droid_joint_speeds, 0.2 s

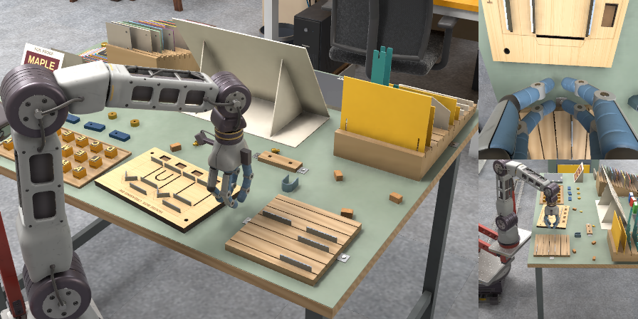R joints 7 -1 108 1 74 -31, 706 -45 895, -1 1 -100, 91 41 0, 9, tips 18 -12 146, 18 13 147, -18 13 146, -18 -12 146. Torso joints 111. Base. Camera 124 -1143 1758, 41 74 -53, 87 -50 -3

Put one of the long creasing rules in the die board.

[0.43, 0.50, -0.58, -0.03, 0.08, -0.51, 0.93, 0.000, 0.000, 0.000, 0.000, 0.000, 0.000, 0.000, 0.000, 0.000, 0.000, 0.000, 0.000, 0.000, 0.000, 0.000, 0.00]
